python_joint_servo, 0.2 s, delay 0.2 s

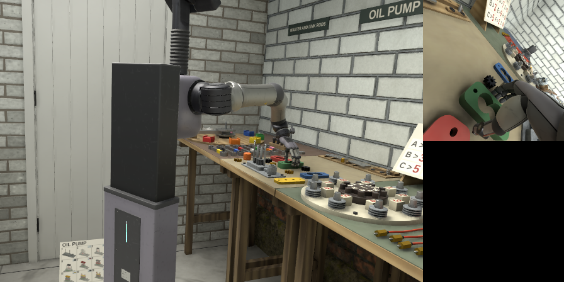R joints 98 16 45 54 -78 -93 150, 571 -216 874, 4 -3 -100, -46 -89 1, 63, tips 13 1 104, 18 77 105, 3 77 105, -11 78 102. Torso joints 777. Base. Camera -897 -892 1203, 78 60 -16, 62 -79 6
arm.servo_j([1.717, 0.271, 0.783, 0.938, -1.364, -1.615, 2.610])
arm.gripper.move(0.063)
arm.move_thumb(0.013, 0.001, 0.104)
arm.move_index(0.018, 0.077, 0.105)
arm.move_middle(0.003, 0.077, 0.105)
arm.move_ring(-0.011, 0.078, 0.102)
torso.move(0.777)
base.move(0.000, 0.000, 0.000)

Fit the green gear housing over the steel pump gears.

arm.servo_j([1.716, 0.271, 0.782, 0.939, -1.365, -1.613, 2.611])
arm.gripper.move(0.046)
arm.move_thumb(0.013, 0.012, 0.104)
arm.move_index(0.018, 0.066, 0.105)
arm.move_middle(0.003, 0.067, 0.105)
arm.move_ring(-0.011, 0.068, 0.102)
